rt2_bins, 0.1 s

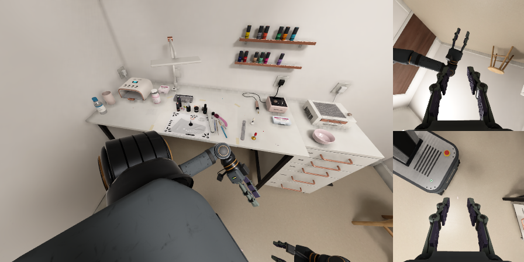R 384 -140 597, -20 37 -91, 88 47 0, 40. L 375 64 801, 12 -87 -48, 82 36 -44, 40. Camera 96 66 1376, 37 56 -75, 83 -55 0

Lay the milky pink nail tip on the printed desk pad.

0 128 128 120 128 128 128 158 128 128 121 128 128 128 160
